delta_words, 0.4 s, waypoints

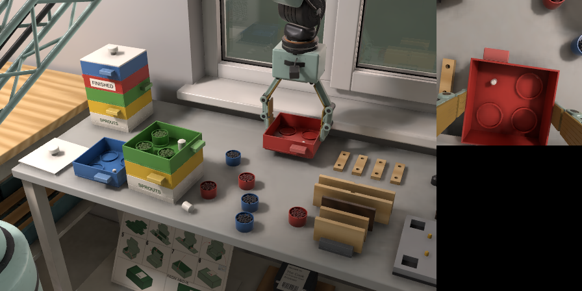R 193 675 1170, 1 100 1, -91 1 42, 139. Base. Camera 739, -2 52 85, 100 3 0

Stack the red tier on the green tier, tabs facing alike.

R left 76 up 70 near 33 cw 25 close 5 B500500500
